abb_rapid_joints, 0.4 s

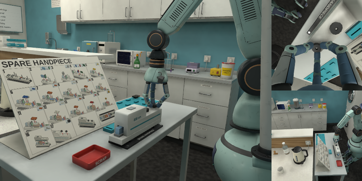R joints -10 4 133 -2 36 2, 317 57 90, 0 0 -100, 99 17 0, 19, tips 0 -18 146, 15 9 146, -14 10 145. Torso joints 278. Base. Camera -75 800 327, 53 -82 -22, -83 -55 4
MoveAbsJ [-10.0,3.9,132.6,-2.5,35.8,2.3], vmax, fine, tool0;
g_MoveTo 19.0;
Set_thumb [0.0,-17.6,146.0];
Set_index [15.2,9.1,145.9];
Set_middle [-14.1,9.8,145.4];
Set_torso [278.3];
Set_base [0.0,0.0,0.0];

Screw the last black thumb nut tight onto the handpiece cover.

MoveAbsJ [-10.2,3.6,132.8,-2.6,35.8,55.8], vmax, fine, tool0;
g_MoveTo 4.3;
Set_thumb [0.0,-4.2,139.6];
Set_index [-0.8,-2.4,135.9];
Set_middle [-1.1,-2.2,136.4];
